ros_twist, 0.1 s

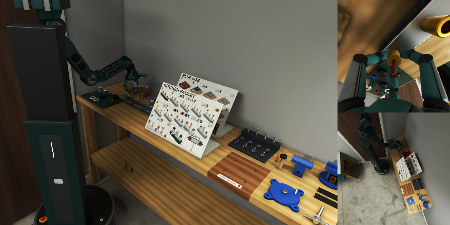R 400 -367 95, 0 0 -100, -87 50 0, 33, tips 0 -24 151, 22 13 152, -22 13 152. Base. Camera -1285 -526 791, 89 -6 -45, -4 -100 5

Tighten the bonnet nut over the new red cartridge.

twist: {linear: {x: -0.003, y: -0.002, z: -0.006}, angular: {x: 0.01, y: 0.05, z: 2.09}}
gripper: {position: 0.035}
thumb: {thumb_x: 0.000, thumb_y: 0.000, thumb_z: 0.000}
index: {index_x: 0.000, index_y: 0.000, index_z: 0.000}
middle: {middle_x: 0.000, middle_y: 0.000, middle_z: 0.000}
cmd_vel: {linear: {x: 0.000, y: 0.000}, angular: {z: 0.00}}
